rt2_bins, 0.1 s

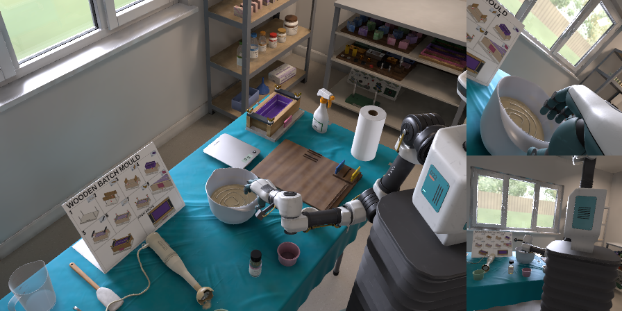R 454 -398 175, 15 -41 -90, 32 -84 44, 52, tips 15 13 125, 21 80 125, 4 80 125, -12 81 122, -27 83 109. Base. Camera 808 707 1434, -18 -72 -67, -97 25 0

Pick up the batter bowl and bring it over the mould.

0 128 127 125 128 128 128 117 128 128 128 128 128 128 128 128 128 128 128 128 128 128 128 128 128 128
